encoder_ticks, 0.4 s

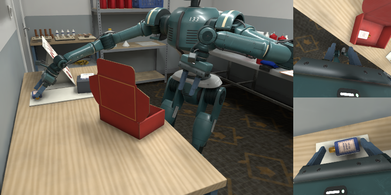R joints 59 49 -67 42 -121 33 25, 655 -572 42, 63 -27 -72, -39 -92 1, 110. L joints 70 64 -62 122 -95 88 -124, 415 231 201, 19 -18 -97, -1 -98 18, 40. Torso joints 424. Base. Camera 1114 659 517, -68 -61 -40, -67 74 1
2721,2605,1287,2531,670,2429,2333,110,2845,2777,1340,3440,964,3047,639,40,424,0,0,2048

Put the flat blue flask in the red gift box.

2711,2583,1288,2491,680,2404,2314,110,2845,2777,1340,3440,964,3047,639,40,424,0,0,2048
